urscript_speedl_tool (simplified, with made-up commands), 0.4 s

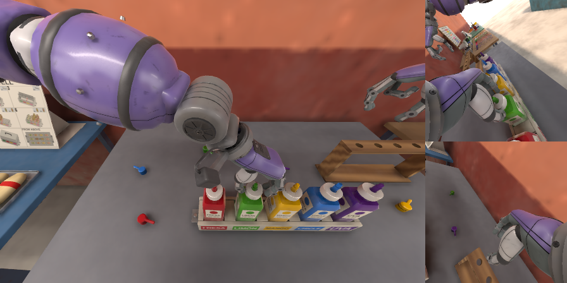R 442 200 313, 0 100 0, -49 0 87, 46, tips 15 16 124, 24 77 125, 6 77 125, -10 40 66. L 95 301 151, 0 100 0, -100 0 -1, 42, tips 15 -18 124, 24 -76 125, 7 -76 125, -10 -40 66. Base. Head 0 45. Camera 489, 0 71 71, 100 0 0

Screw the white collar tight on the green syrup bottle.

right: speedl(in_tool([0.000, 0.000, 0.000, 0.00, 0.00, 0.00]), a=5)
right: rq_move(133)
right: set_thumb([0.000, 0.000, 0.000])
right: set_index([0.000, 0.000, 0.000])
right: set_middle([0.000, 0.000, 0.000])
right: set_ring([0.000, 0.000, 0.000])
left: speedl(in_tool([0.002, 0.001, 0.001, 0.00, 0.00, -1.62]), a=5)
left: rq_move(143)
left: set_thumb([0.000, 0.000, 0.000])
left: set_index([0.000, 0.000, 0.000])
left: set_middle([0.000, 0.000, 0.000])
left: set_ring([0.000, 0.000, 0.000])
set_base([0.000, 0.000, 0.000])
set_head([0.00, 0.00])
